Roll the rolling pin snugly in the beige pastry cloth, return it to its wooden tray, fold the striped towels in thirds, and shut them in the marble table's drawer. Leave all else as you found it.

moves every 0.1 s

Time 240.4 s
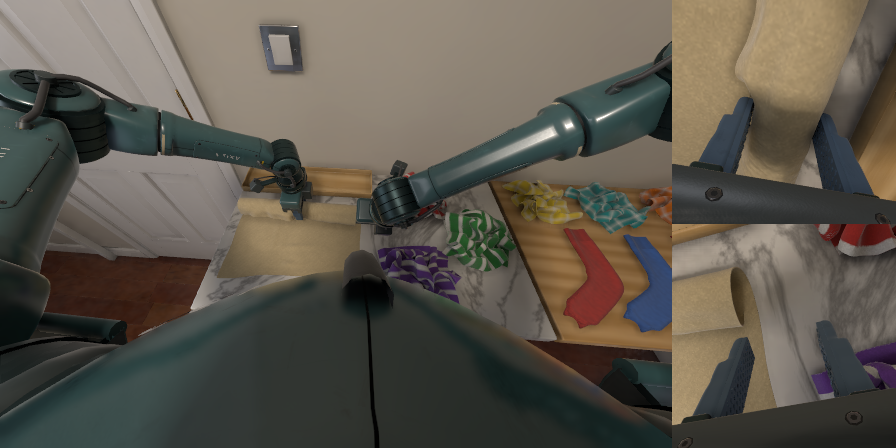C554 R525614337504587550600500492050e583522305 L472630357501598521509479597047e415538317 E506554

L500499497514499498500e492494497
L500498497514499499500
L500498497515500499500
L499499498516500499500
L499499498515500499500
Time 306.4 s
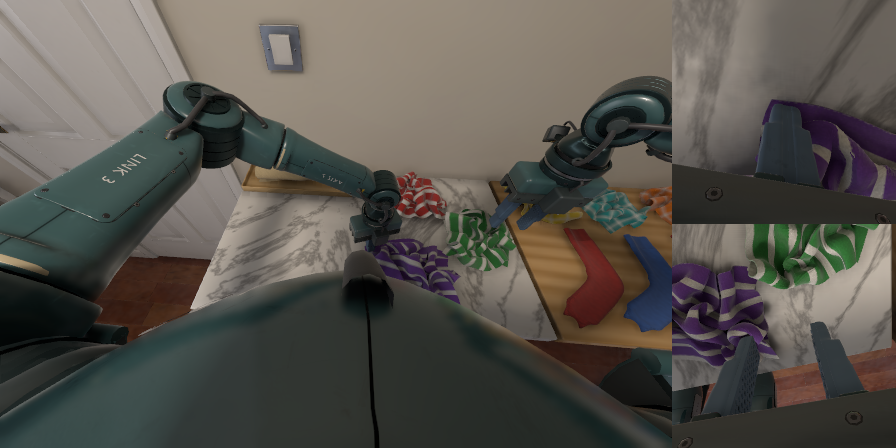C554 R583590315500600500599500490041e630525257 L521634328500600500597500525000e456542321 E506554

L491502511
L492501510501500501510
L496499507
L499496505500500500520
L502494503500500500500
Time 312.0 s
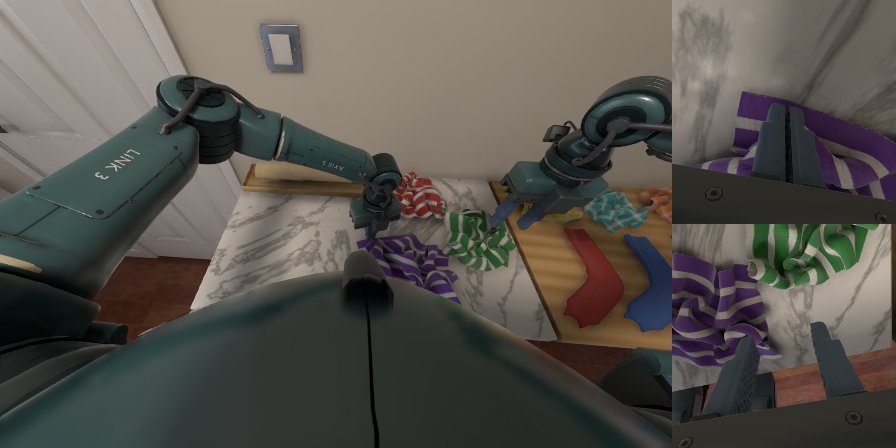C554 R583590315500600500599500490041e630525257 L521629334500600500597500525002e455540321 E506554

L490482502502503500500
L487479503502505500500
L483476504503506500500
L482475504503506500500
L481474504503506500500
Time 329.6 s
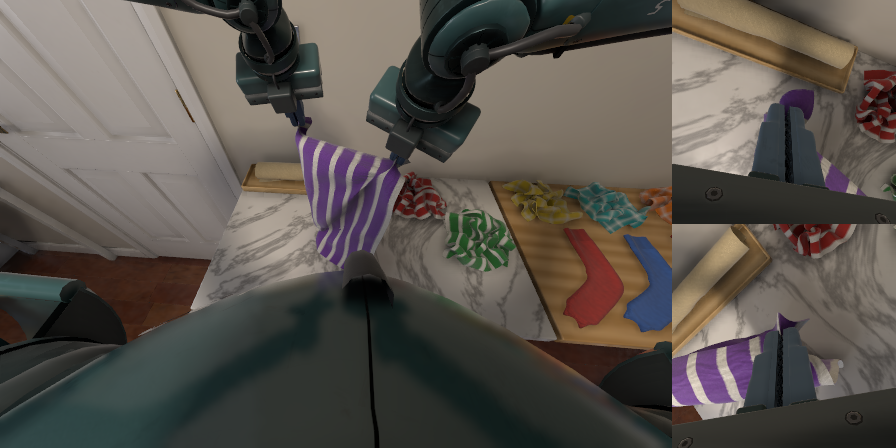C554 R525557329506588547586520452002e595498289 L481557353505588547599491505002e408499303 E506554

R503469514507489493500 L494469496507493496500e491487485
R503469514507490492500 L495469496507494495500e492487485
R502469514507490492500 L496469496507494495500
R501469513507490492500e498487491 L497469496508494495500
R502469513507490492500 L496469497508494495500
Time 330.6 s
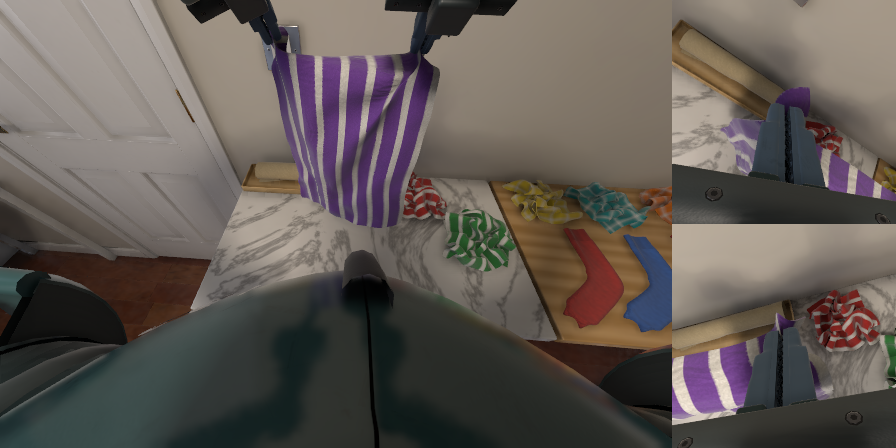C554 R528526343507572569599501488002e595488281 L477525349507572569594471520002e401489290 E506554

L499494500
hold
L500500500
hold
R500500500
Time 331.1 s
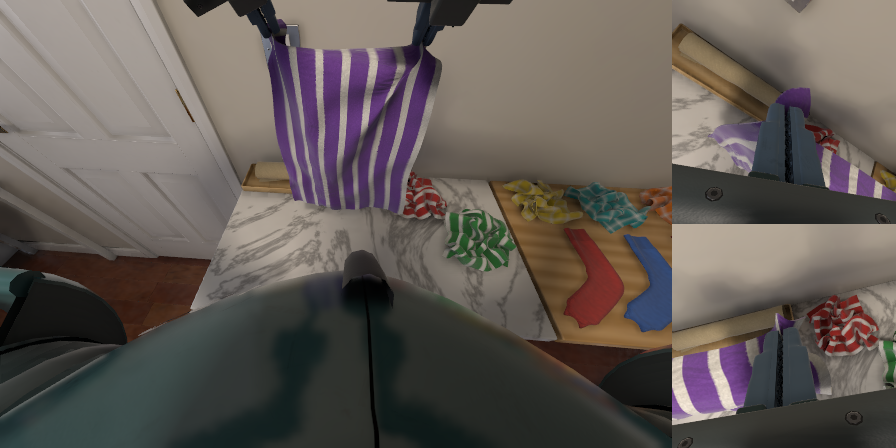C554 R528524343507571570599500490002e595488281 L477524348507571571593470521002e401488288 E506554

hold
hold
hold
hold
hold
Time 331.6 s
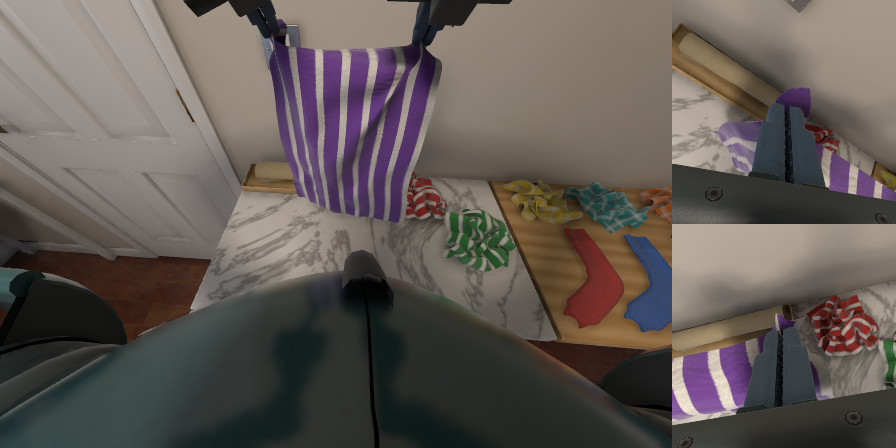C554 R528524343507571570599500490002e595488281 L477524348507571571593470521002e401488288 E506554

hold
B498500500
B488502500
B473506500
B459509500
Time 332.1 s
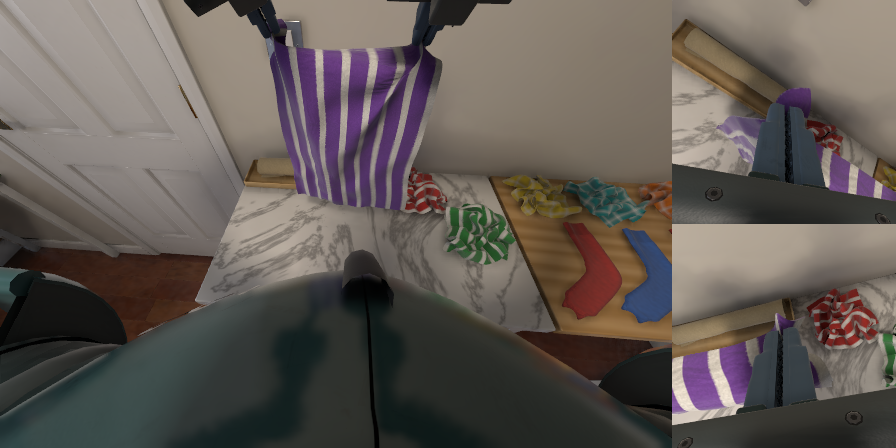C555 R528524343507571570599500490002e595488282 L477524348507571570593470521002e402488289 E506555

B452509500
B453509500
B464507500
B481504500
L500502504 B495503500
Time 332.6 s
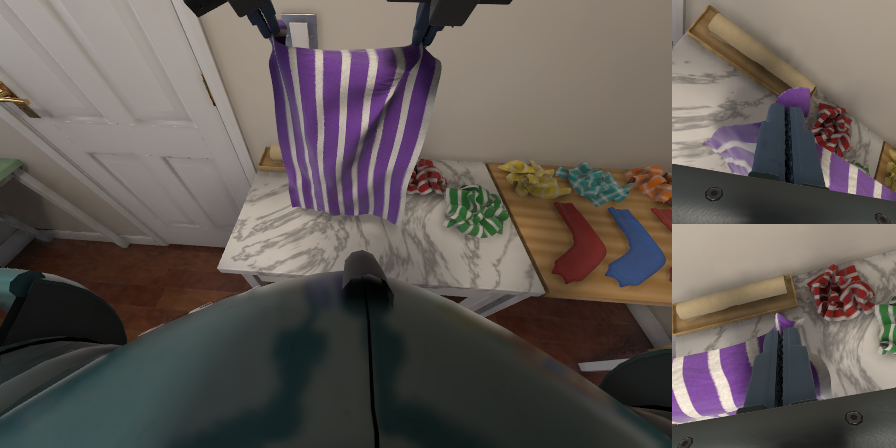C554 R528523343508570571599500490002e595488282 L477523349507570571593470520002e402488289 E506554

B499507500
B498513500
B494520501
B491527501
B489531501
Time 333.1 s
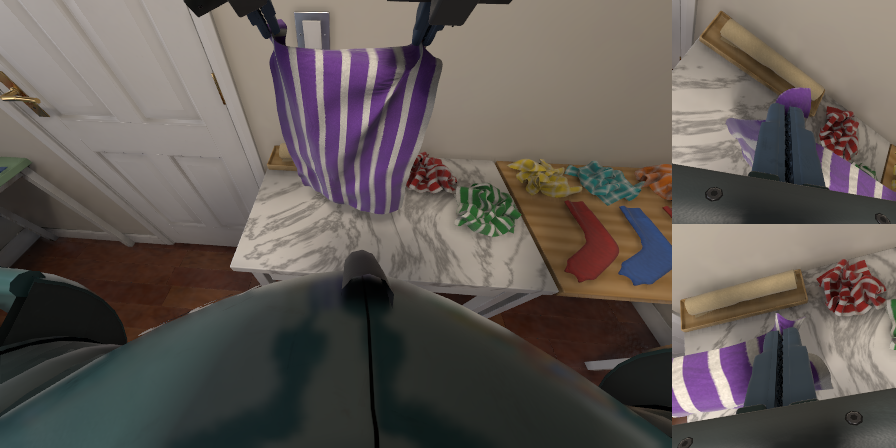C554 R528524343507571570599500490002e596488281 L477524349507571571593470521002e403488289 E506554

R499500500 B489534500
B489535500
B489535500
B489532501
B490529501
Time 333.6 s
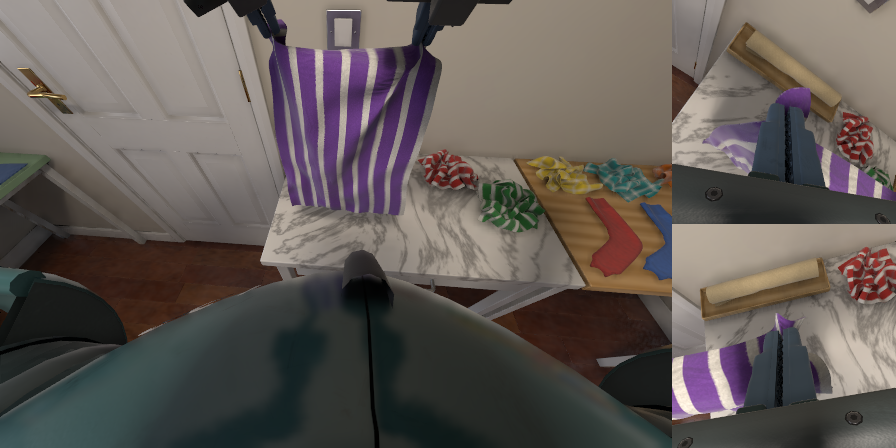C554 R528524343508571570599500490002e596488281 L477524349507571571593470521002e403488289 E506554

B492525501
B494519500
B497512500
B499505500
hold
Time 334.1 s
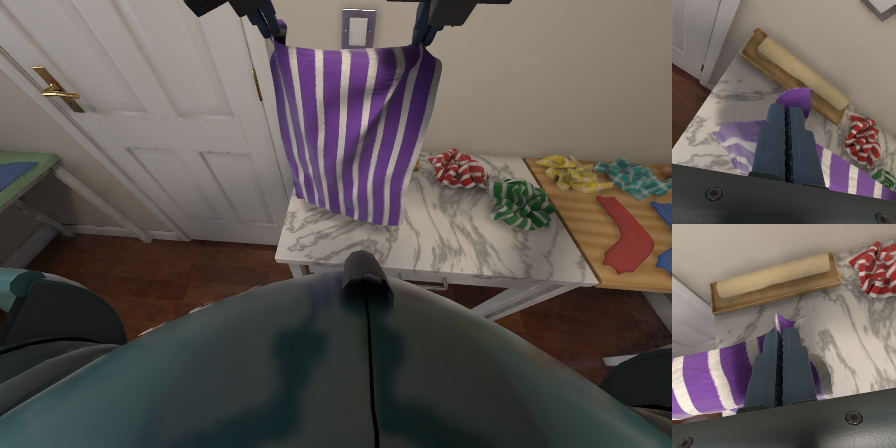C554 R528524343508571570599500489002e595488281 L477524349507571571593470521002e401488288 E506554

hold
hold
hold
hold
hold
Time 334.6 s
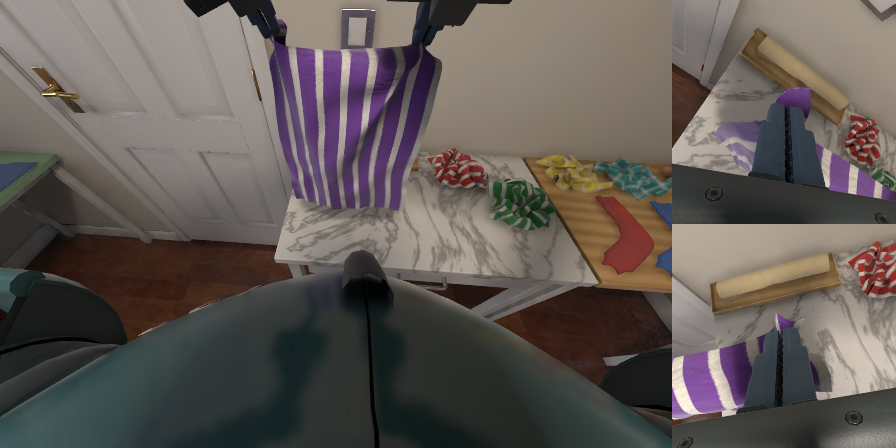C554 R528524343507571570599500490002e595488281 L477524349507571571593470521002e401488288 E506554

hold
hold
hold
hold
hold
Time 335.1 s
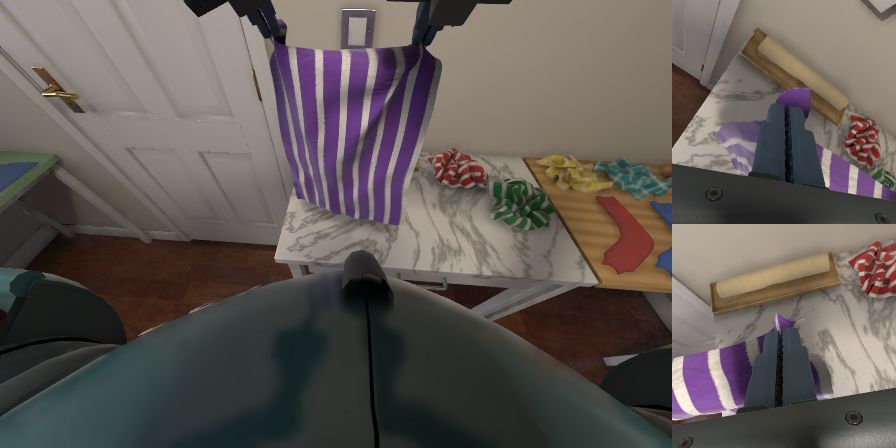C554 R528524343507571570599500490002e595488281 L477524349507571571593470521002e401488288 E506554

hold
R500500499499500500500 L499500499499500500500
R497502491495500500500 L496502491495501502500
R495503483491500501500 L493504483491503503500
R493504479489500501500 L491504479489503503500
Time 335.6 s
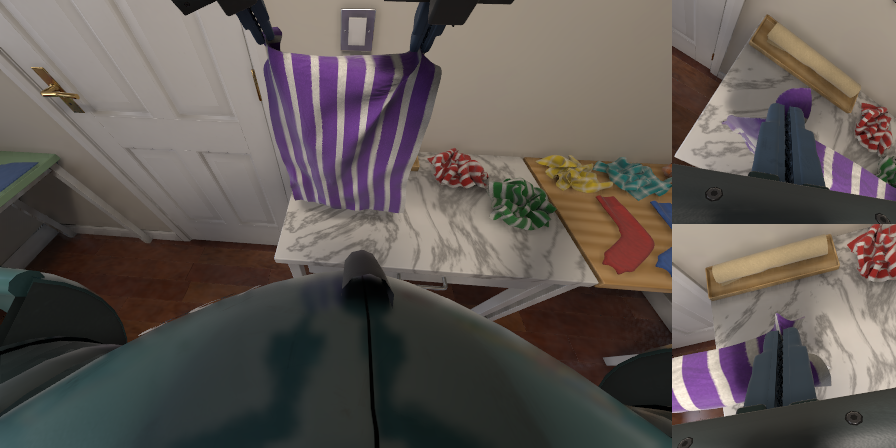C554 R526525339506577564599500489002e594488281 L475525344507577564594474520002e400488288 E506554

R494504479488500501500 L490504479488503504500
R494505479488500501500 L492505480488503504500
R495505480488500501500 L493506481489503504500
R496506482490500500500 L494506483490502503500
R497507484492500500500 L495507485492501502500
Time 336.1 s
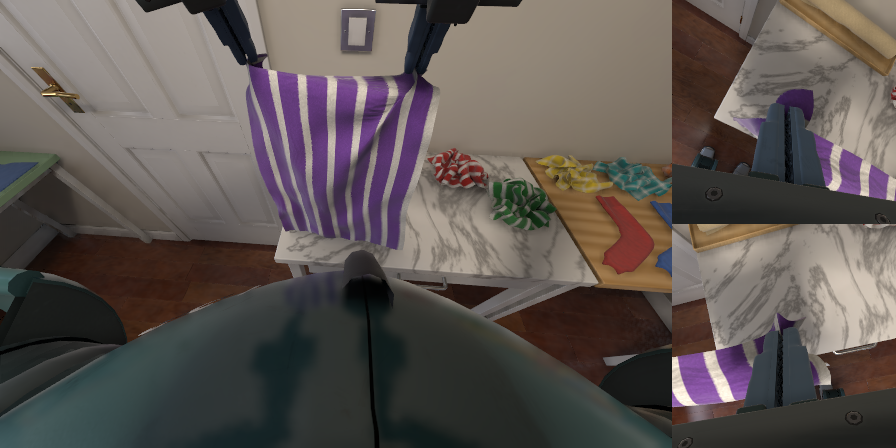C554 R523527328505588548599500490002e592487282 L471527334505588547597484520002e397489286 E506554

R499508486493500500500 L497507486493501502500e499499498
R500508487492500500500 L498508487493501502500e499499498
R500508487492500500500 L498508487493501502500e499500499
R499507487493500500500 L498508487493501501500
R499507488493500500500 L498508488493501501500
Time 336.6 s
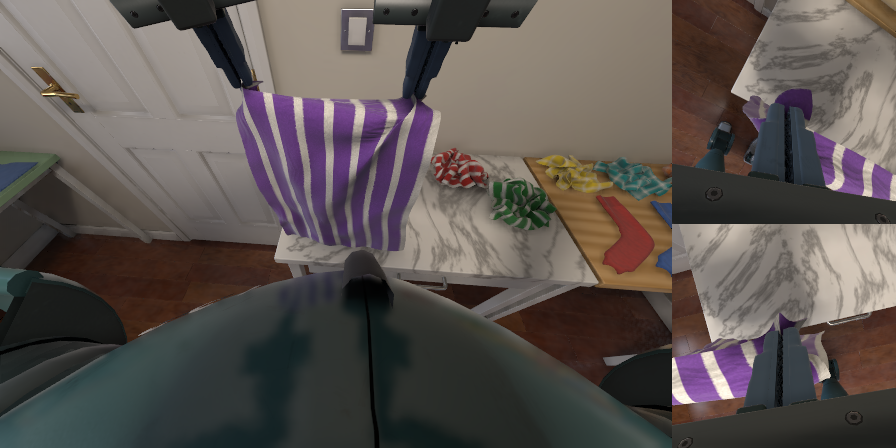C554 R522531321504593536599500489002e592488283 L470531327504593536597488520002e397490286 E506554

R500507489493500501500 L498507490493501502500
R500507492 L499506493
R501506496 L499506496
R501504498e500498498 L499505498500500500504
R500504500 L499504500
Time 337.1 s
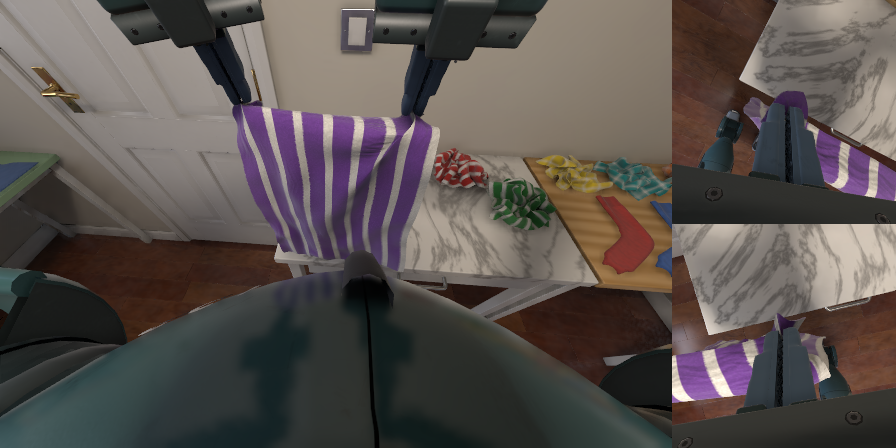C554 R522534319503595531599500489002e593489284 L470534324503595531598490520002e397491287 E506554

R501505502 L500505502
R501508504 L500507504
R501511507 L501511508
R501514511 L501514511
R502517514 L501517515
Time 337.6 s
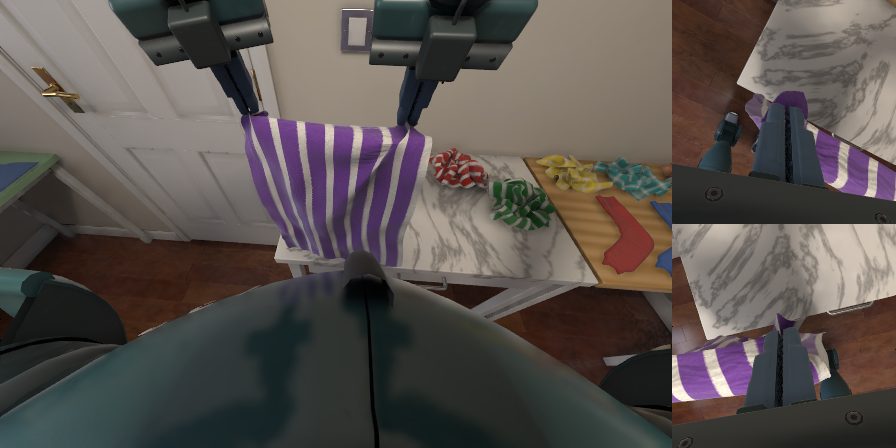C554 R522540322503595531599500489002e593491285 L470540327503595531598490520002e397492289 E506554

R502519516 L501519516
R502519516 L502519517e504505508
R502519517 L502519517e504504508
R502519518 L502519517e505505509
R502519519 L502520518
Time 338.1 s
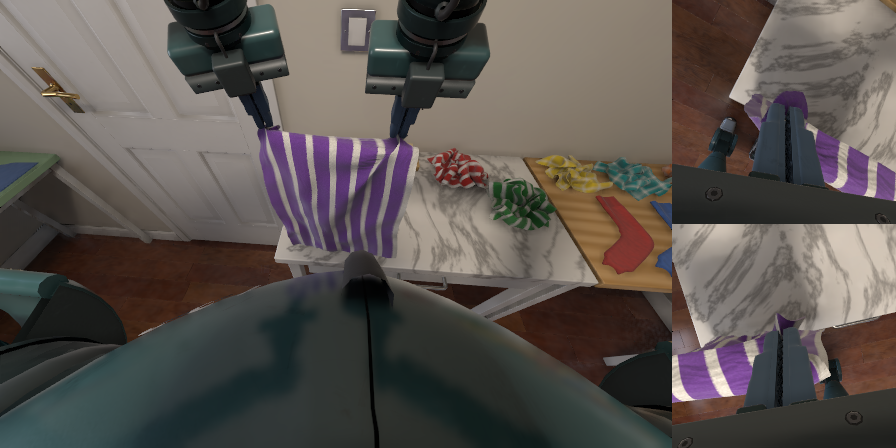C554 R523550331503595531599500489002e593497290 L471550336503595531598491520002e399495294 E506554

R502520520 L502519520
R503519521 L502519522
R503519522 L502519523
R502519523e496509508 L502519523501500500500
R502519524501499500500e495508507 L502519524
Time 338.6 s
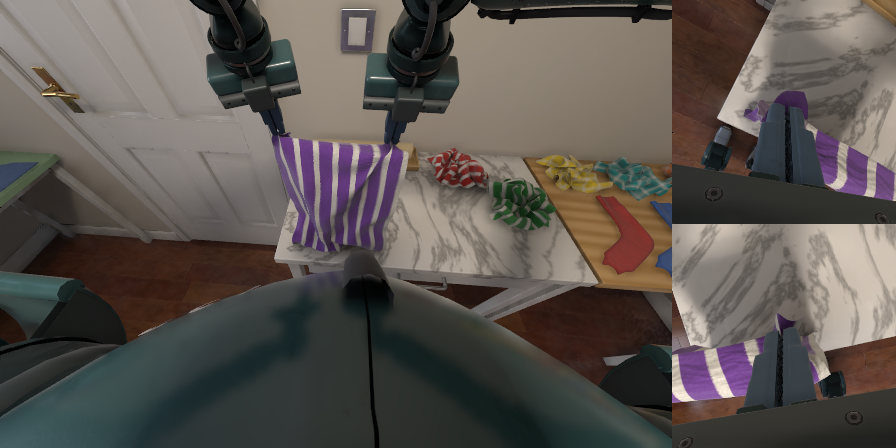C554 R525560342503595531599500489002e591503294 L472561348503595531598491520002e402500300 E506554

R502519524 L503519524
R502518524501500500500 L503519523501500500500
R502518524 L503518523
R502519523501500500500 L502518523e509507510
R503519523 L502519524501500499500e510508510
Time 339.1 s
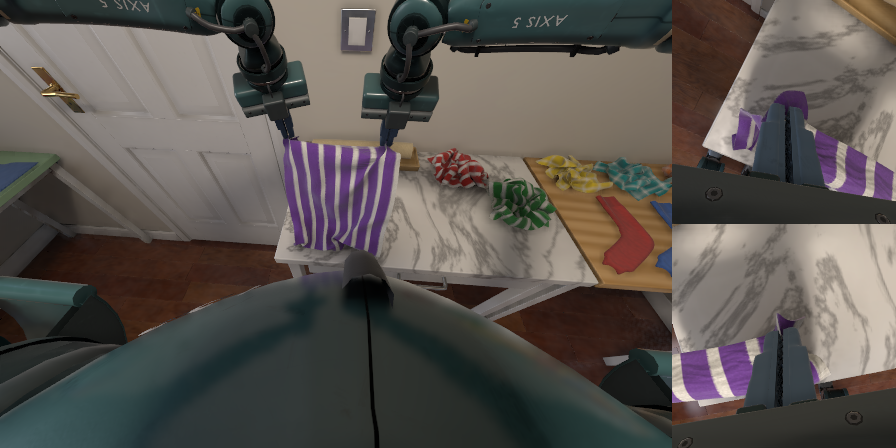C554 R526571355504595532599500489002e588509299 L474570360503595532598490520002e407505306 E506554

R502519523502500500500 L503519524
R502519524 L503519523501500500500
R502519524 L503518523
R502518523 L502519523501500500500
R502518523 L502519523
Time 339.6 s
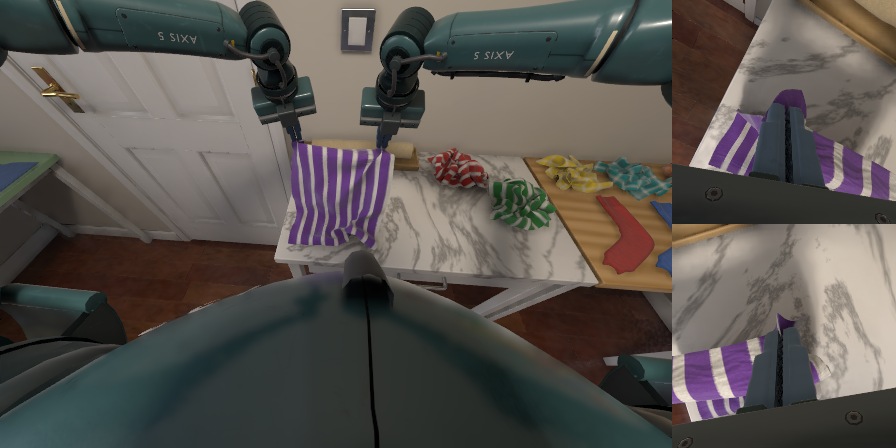C554 R527581367504594533599500489002e584516303 L475581373503594533598490519002e413511312 E506554

R502517522501500500500 L502518522501500500500
R502517521 L503516521
R502515520502500500500 L502515520501500500500
R501514518 L502515518501500499500
R501514517 L502514517
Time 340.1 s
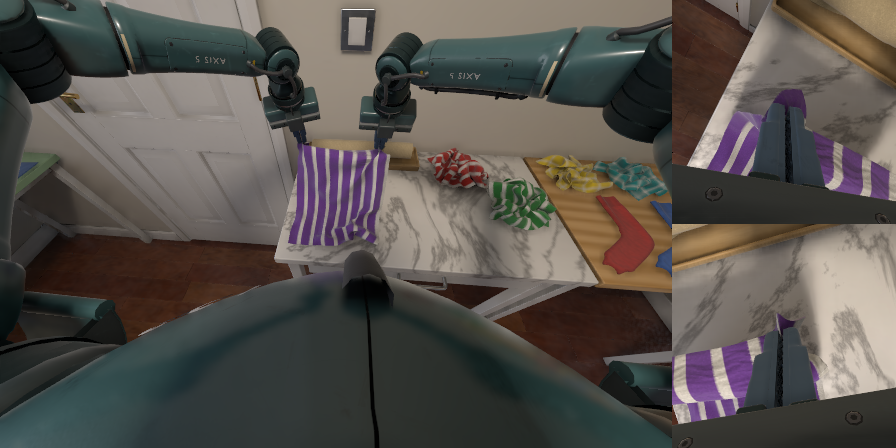C554 R528589378504594535599500489002e579523306 L476589383504594534598489519002e419518316 E506554

R501514518 L502514517501500500500
R502514518501500500500 L502514518502500500500
R502514518 L502514518
R502514518501500500500 L502514518
R501514518501499500500 L503514517
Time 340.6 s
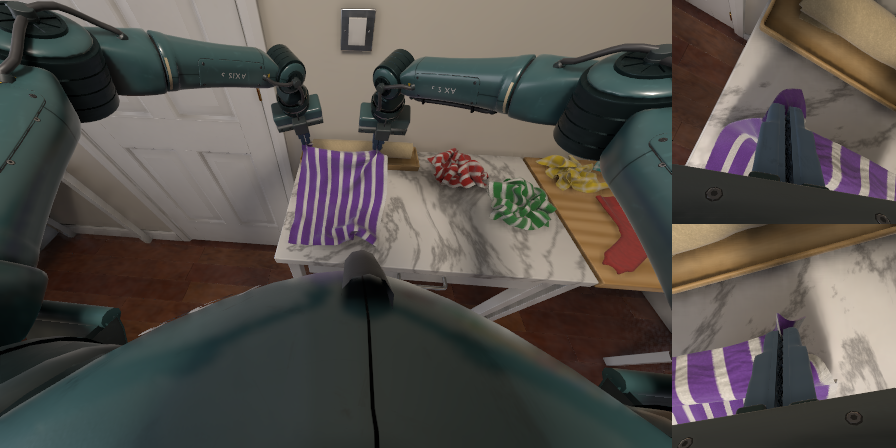C554 R529596386504594535599500489002e572530309 L477596392504593536598489519002e426525319 E506554

R501514518 L502514517501500500500
R501514517501500500500 L502514518
R501514518502500500500 L502515518501500500500
R502513519 L501515518
R501513517501500500500 L501513516501500500500
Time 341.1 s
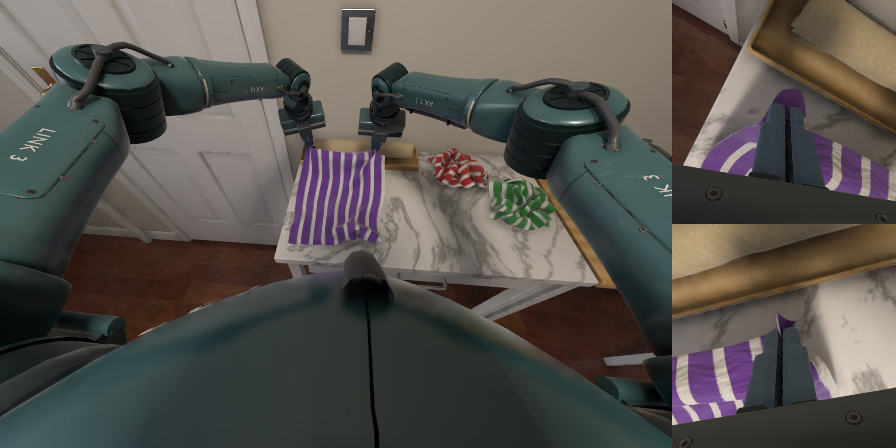C554 R530604397504593537599500490002e563538311 L478604402504593536598489519002e434533322 E506554

R500508510 L501508510
hold
hold
hold
hold
hold
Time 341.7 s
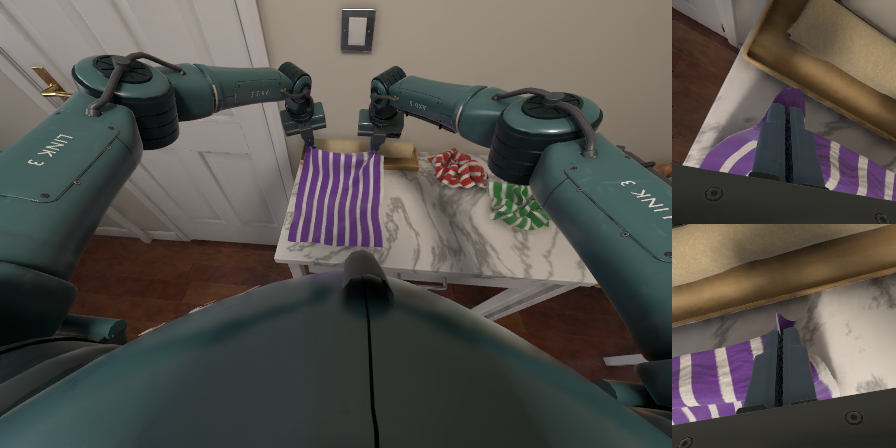C554 R530606398504593537599500490002e559541311 L478606404504593537598489519002e437536322 E506554

L500500499501500500500
R500501493502500500500 L500501493502501500500
R500503486504500500500 L499503487504502500500
R500505481505500500500 L499503483505503500500e481486498
R500505481504500499500 L499503482505503501500
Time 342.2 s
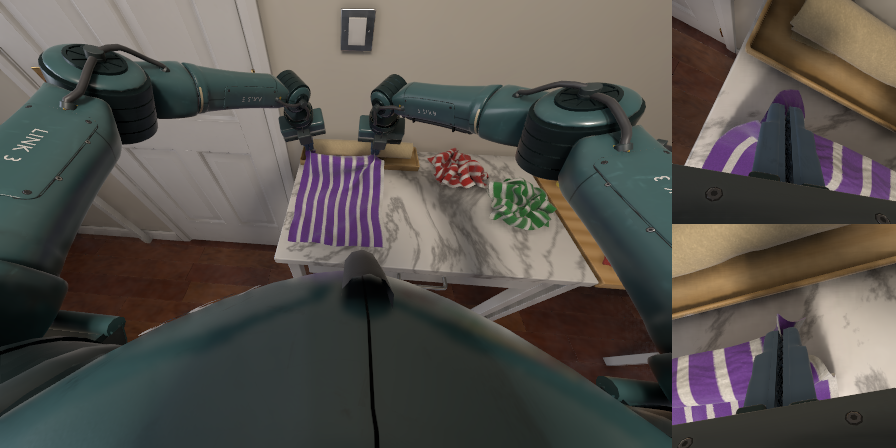C554 R530607394504591542599500489002e568538310 L478607399504591542598488515002e431532321 E506554

R499505482504500499500 L499504482504503501500
R499505482504500500500 L499506482504503501500
R499506483504500500500 L499506483504503501500
R499508483504500499500 L499508483504503501500
R499509484504500499500 L499508484505503501500e488502497
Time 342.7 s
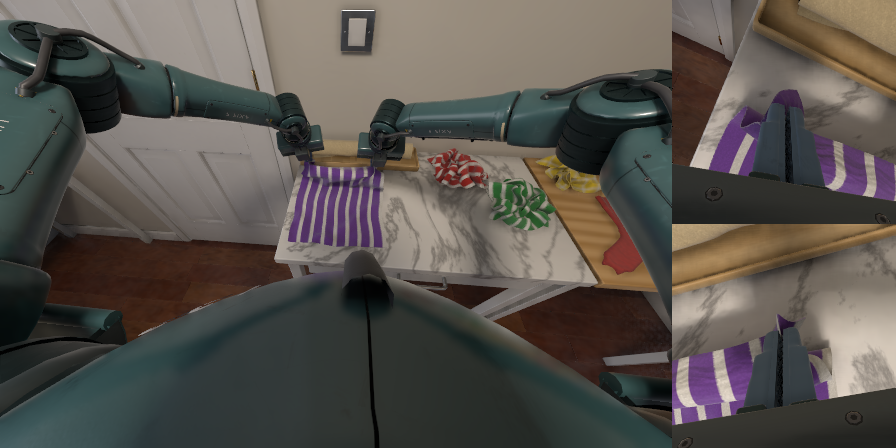C554 R529610384505587549599500489002e576534308 L478610390505587549599489509002e424528319 E506554

R500509485504500499500e507496498 L497508485505503501500e486507497
R499509485505500500500 L498509485505503501500e487508497
R498509485505500500500 L498509486505503501500
R499510485504500499500 L499510485505503502500
R499509486504500499500 L499509486505503502500
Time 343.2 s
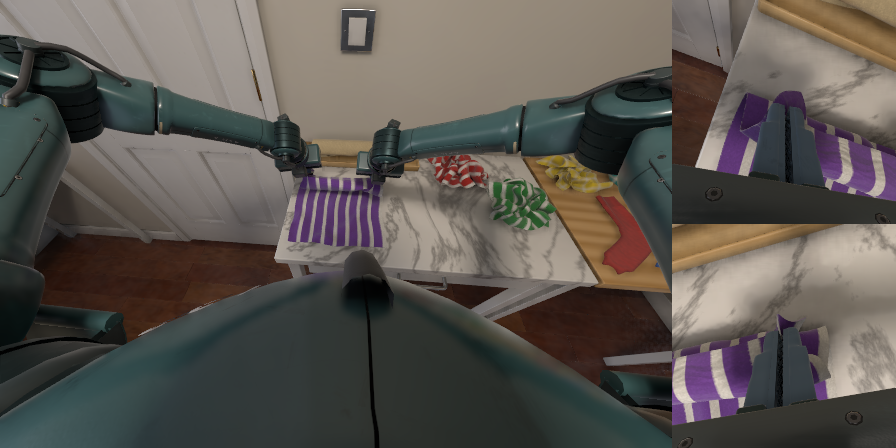C554 R529614377506582557599500489002e579534307 L477614382506582557600491503002e418531318 E506554

R499510487504500499500 L498510487504502501500
R499511488504500499500 L498510489504502501500
R500511490503500499500 L498511490504502501500
R500511490503500500500 L499511490503502501500
R500511490503500500500 L499511490503502502500
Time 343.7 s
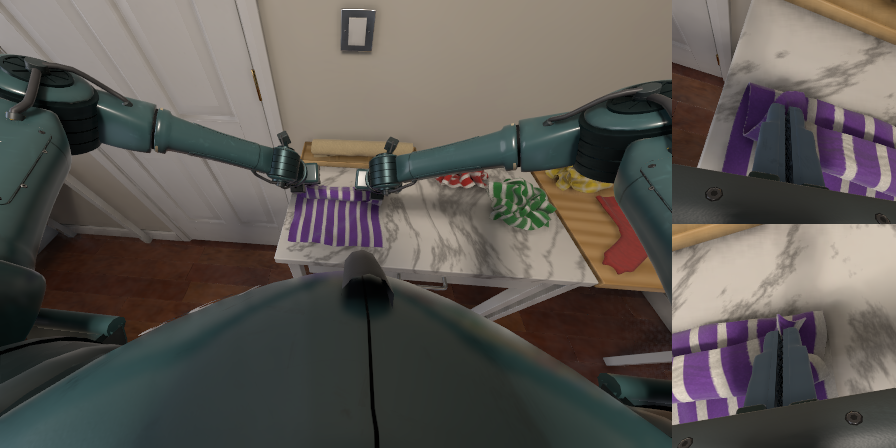C554 R528619371507579562599500489002e581537307 L476619376507578562600493498002e415535317 E506554

R500511490504500499500 L498511490504502502500
R500510491504500499500 L498511491504501501500
R499510492503500499500 L498511492503501501500
R500510493503500499500 L499510493503502502500
R500509493 L499509493503503502500
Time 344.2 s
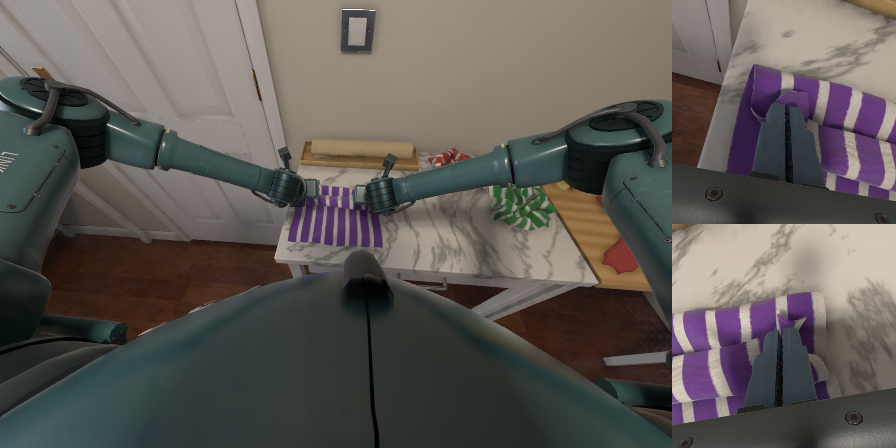C554 R528625366507574567599500489002e581541307 L476625371507574567600496494002e414540317 E506554

R500509494502500500500 L499508494503502502500
R500508495502500500500 L498508495503502502500
R500509495503500499500 L499509495503503502500
R500508495 L499508496502502502500
R500505497 L499505497501501501500
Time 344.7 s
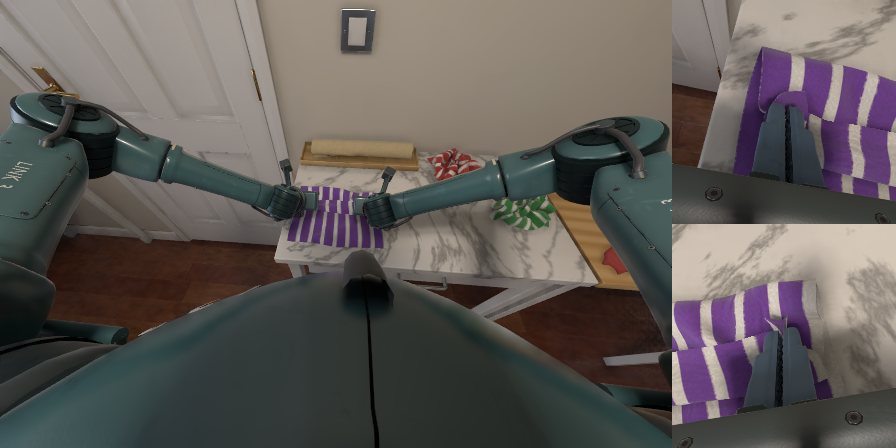C554 R527629363507571570599500489002e580546307 L475630368508571570599499490002e414544316 E506554

R501503498500500500500
hold
hold
R502497505 L500494507500500501500
R503491511 L501487513
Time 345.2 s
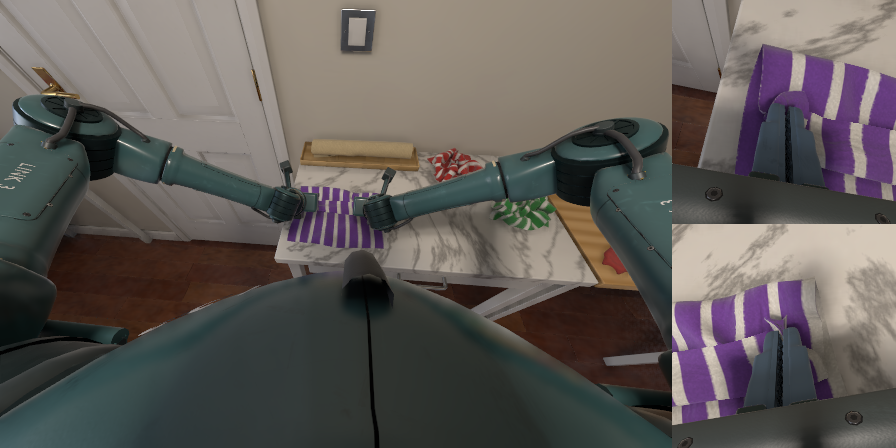C554 R527629363507570571599500490002e581545307 L475630368508571570599499490002e414544317 E506554

R503485516 L501482516
R503483516 L501482516
R503484515499500499500 L501483516e505484503
R503485516 L501484517500500501500e506486503
R503487517 L501486517e506490502
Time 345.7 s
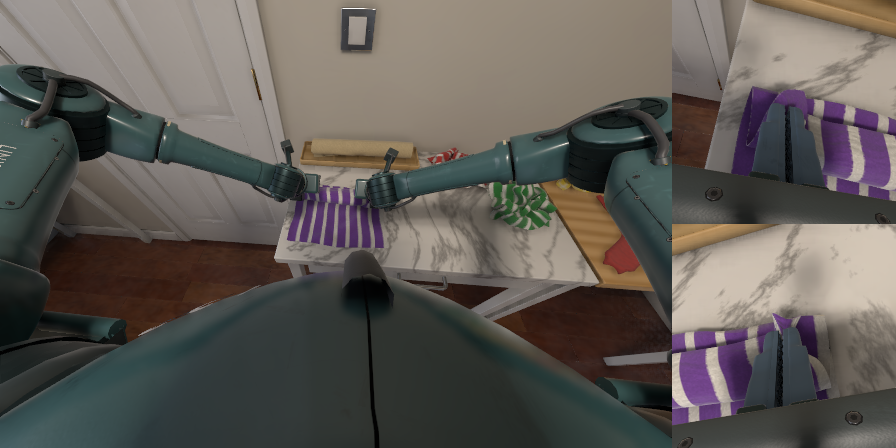C554 R528622370507571570599500490002e581540307 L476621376507571570599500490002e416536318 E506554

R503488518 L501488517
R503490518 L501490518
R503490518 L501490519
R502491519 L501491519
R502491519 L501491519
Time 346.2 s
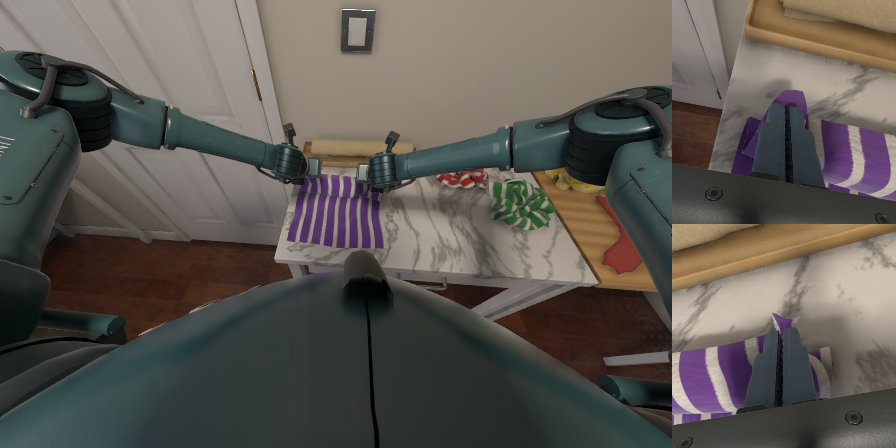C554 R529617380507571570599500489002e579538308 L477616386507571570599501490002e419534318 E506554

R502491519 L501491519
R503491518 L502490518
R503491518 L502491518
R502492517 L501492518
R501494516 L501494516e503505501
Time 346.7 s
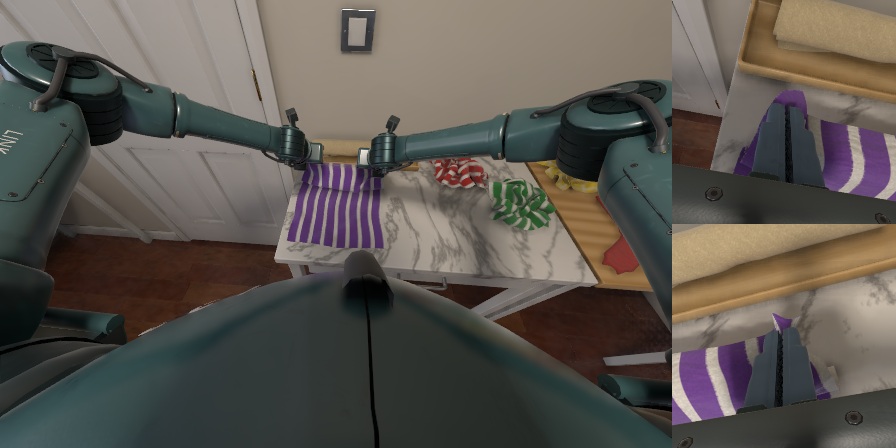C554 R530613389508571569599500489002e576537308 L478612395507571570599501490002e423532320 E506554

R502496514 L501496514501500500500e502508501
R502498511 L500499511e503506501
R501500507501499500500 L500500507
R500501500502500500500 L499501500501500500500
R500501493502500500500 L498501494502500500500
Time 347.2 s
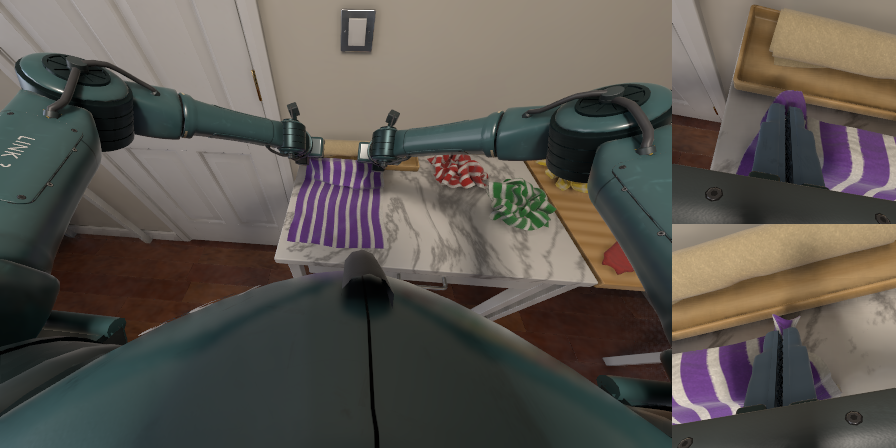C554 R531612393507571570599500490002e574538309 L478612399507571571599500490002e424535320 E506554

R500501488503500499500 L498502489503500500500
R500502486503500499500 L498502486504500500500
R500503485503500499500 L498502484504500500500
R499503484503500499500e505497499 L498502484503500500500
R499503484503500499500 L497504485503500500500
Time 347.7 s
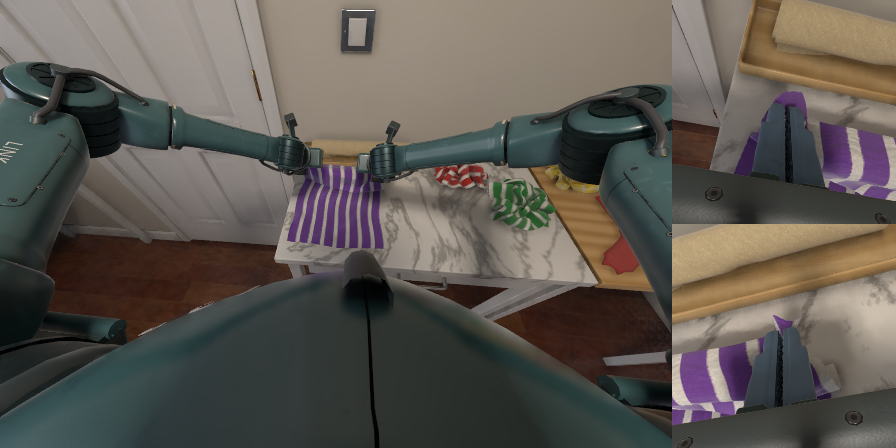C554 R530613386508567574599500490002e578537308 L478612392507566575599501490002e419536318 E506554

R500504485503500499500 L497505486503500500500
R500506487 L498505487503500500500
R501507489502501499500 L498506488503500500500
R501508490503501499500 L498508489503500500500
R500509490503500499500 L498509490503500500500
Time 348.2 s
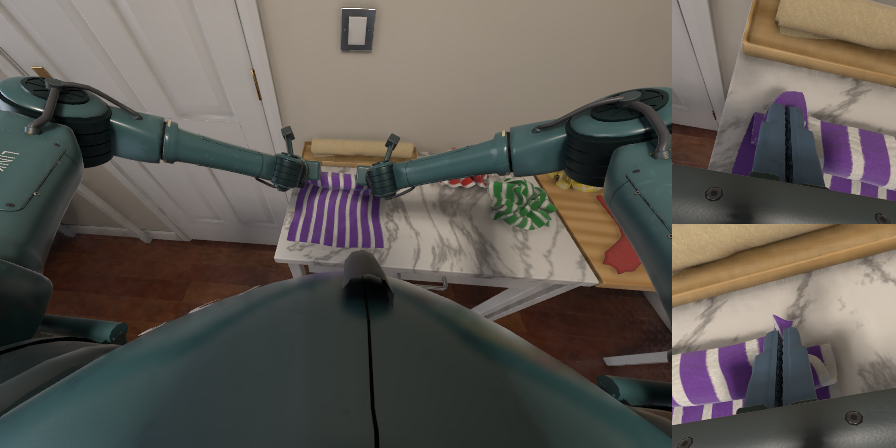C554 R529616379508563577599500489002e579539308 L477615385508562578599500489002e415540317 E506554

R500509490503500499500 L498508491503500500500e503502501
R500508491503500499500 L500509490503500500500e510491504
R500508491503500500500e499505500 L505511487e532473511
R500509491502500500500e501509499 L500509490501499501500e548458512
R500506494 L495503497501499501500e537467507
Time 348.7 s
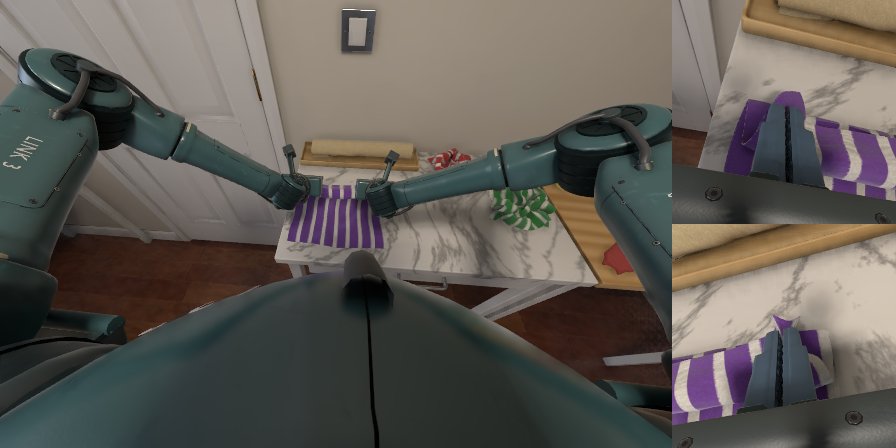C554 R529621374508559581599500490002e580543307 L478620379508558581599501489002e426532320 E506554

R500501498501500499500 L495499501e516487502
L497500500500499500500
hold
hold
hold
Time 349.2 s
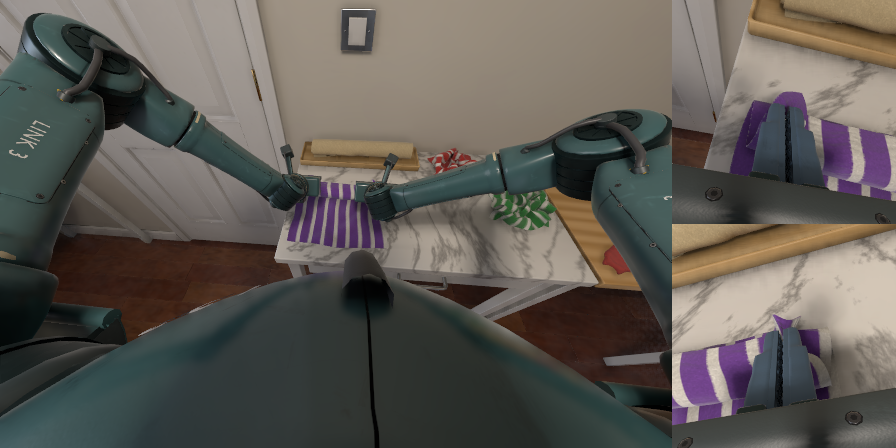C554 R529621374508558581599500490002e579544307 L477620380508558581600501490002e430528321 E506554

hold
hold
hold
Re502501500 Le497502499
Re503503500 L498500500501501500500e495503498
Re504504499 Le495503497
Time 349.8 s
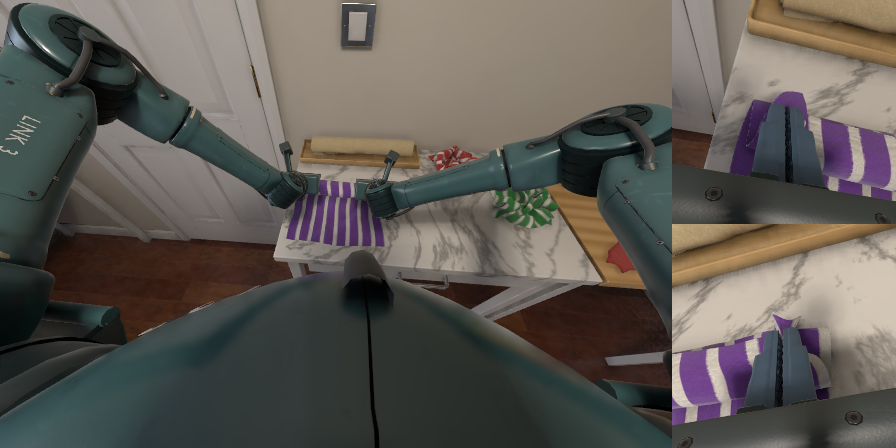C554 R528618374508558581599500490002e580541307 L476617380509557582599500489002e430525320 E506554

R501498501e505504499 Le496502497
Re505505499 Le496503497
Re504504499 Le496503496
R502500500e504505499 Le496504495
Re505506498 L499500500e496504495
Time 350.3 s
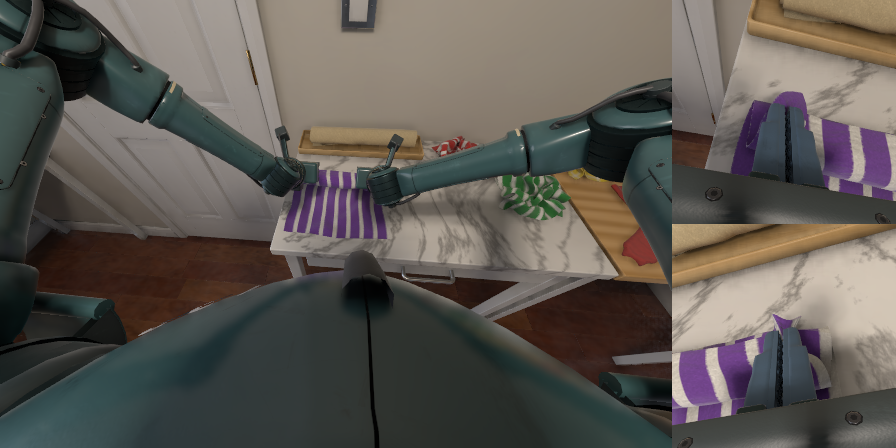C554 R528608374508558581599500490002e582534307 L476607380509557582599500489002e428517319 E506554

Re504505498 Le497503496
Re503503499 Le498503496
R502500500 L499500500
Re501501499 L499501500e499502498
Le498500499
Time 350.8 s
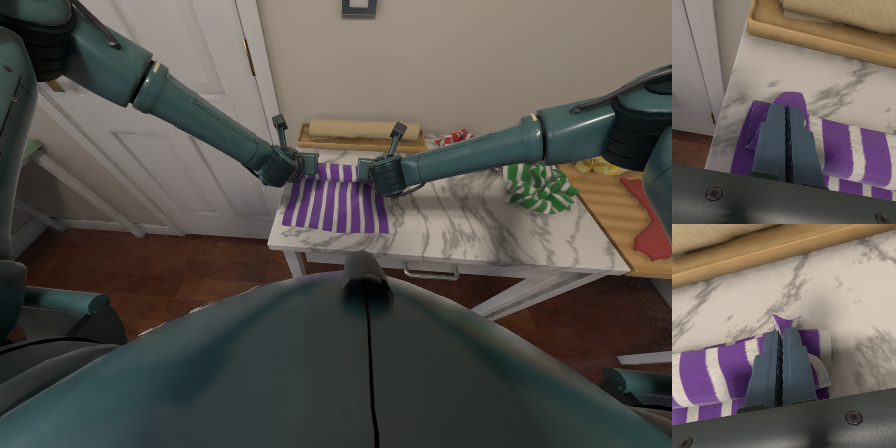C554 R529602374508558581599500490002e583531306 L476601380509557582599500489002e427512317 E506554

hold
hold
hold
hold
R501501498 L499501497e496503500
R501501495 L499501494e492506500
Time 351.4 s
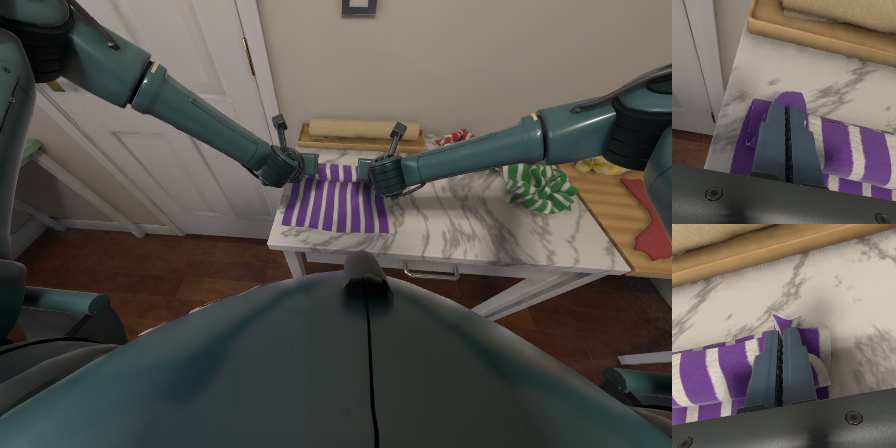C554 R528602373508558581599500490002e583531306 L476602379509557582599500489002e426513317 E506554

R501500493501500499500 L498501493e490508500
R501500492 L498501492501500500500e491509500
R501501492 L498501492e492509500
R501501493501501500513 L498501492501499500513e492509500
R502501491 L498501491e490508499
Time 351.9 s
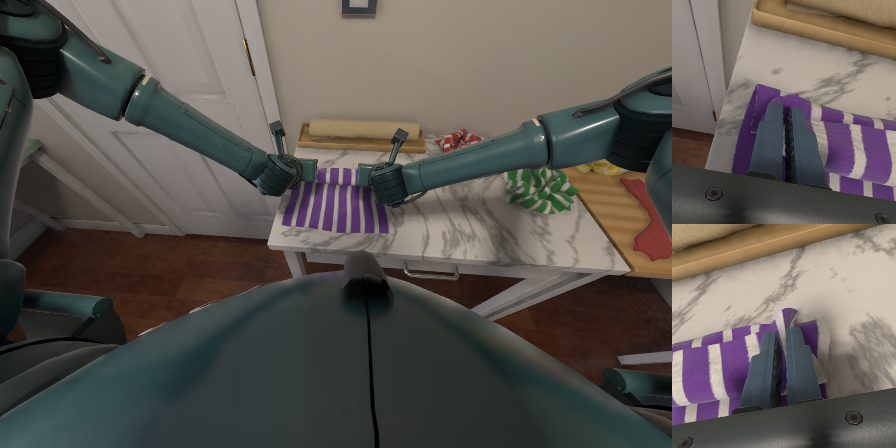C554 R529602369509556582599500489011e584531306 L476602375508556582600500491009e422517317 E506554

R501502489500500500524 L498501489500500501525e490509499
R500501489 L498501488e488507498
R499501488500500499510 L498501488500500500511e489508498
R500501486499500500500 L497501487499500500500e487509497
R500499484497500500503 L497500485498500500503e484509496
